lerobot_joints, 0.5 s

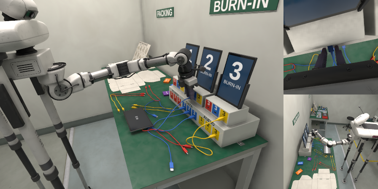R joints -23 89 76 74 -76 -95 -49, 885 -136 140, 21 0 -98, 0 -100 0, 24. Torso joints 599. Base. Camera 457 -784 546, 22 87 -45, 95 -29 -10
{"j1.pos": -23.4, "j2.pos": 88.9, "j3.pos": 76.2, "j4.pos": 74.1, "j5.pos": -75.8, "j6.pos": -94.8, "j7.pos": -48.8, "grip.pos": 22, "t1.pos": 599.1, "forward.pos": 0.0, "left.pos": 0.0, "turn_left.pos": 0.0}

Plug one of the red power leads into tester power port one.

{"j1.pos": -35.1, "j2.pos": 90.5, "j3.pos": 73.4, "j4.pos": 87.4, "j5.pos": -79.2, "j6.pos": -97.5, "j7.pos": -48.1, "grip.pos": 22, "t1.pos": 600.1, "forward.pos": 0.0, "left.pos": 0.0, "turn_left.pos": 0.0}
